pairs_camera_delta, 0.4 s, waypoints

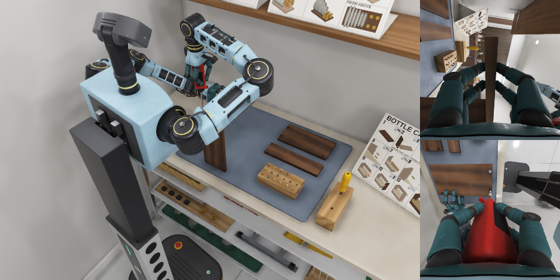R -39 -231 1374, 8 69 72, -60 60 -52, 16, tips 18 -16 129, 19 16 129, -19 18 130, -19 -18 130. L 77 -184 1631, 81 32 -49, -6 -79 -61, 8, tips 19 12 130, 19 -12 130, -19 -12 130, -19 12 130. Base. Camera 1291, -8 -70 -71

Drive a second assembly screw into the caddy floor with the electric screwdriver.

R: position x=+1 y=+3 z=+5 grip=-15 thumb thumb_x=-2 thumb_y=+28 thumb_z=-14 index index_x=+5 index_y=-44 index_z=-39 middle middle_x=+6 middle_y=-45 middle_z=-35 ring ring_x=+6 ring_y=+45 ring_z=-36 | L: position x=+0 y=-1 z=-1 rotation rx=-0.4 ry=+0.0 rz=+0.0 grip=-8 thumb thumb_x=+0 thumb_y=-31 thumb_z=-21 index index_x=-1 index_y=+43 index_z=-36 middle middle_x=-1 middle_y=+44 middle_z=-38 ring ring_x=-1 ring_y=-44 ring_z=-41 | base forward=+0 left=+0 turn_left=+0.0
